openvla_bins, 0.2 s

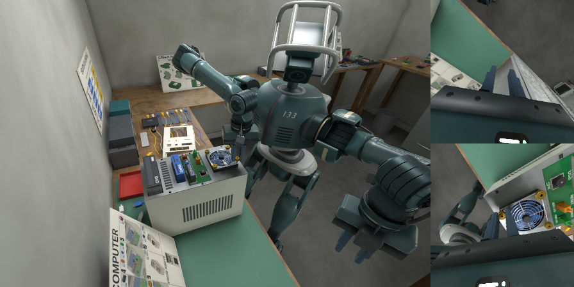R 76 47 731, -3 79 61, -100 4 -9, 15. L 277 221 435, -2 79 61, 78 39 -49, 27. Base. Camera 759, 2 -80 -60

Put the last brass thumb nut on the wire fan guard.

128 132 131 128 128 128 18 128 128 128 128 128 128 62 128 128 128
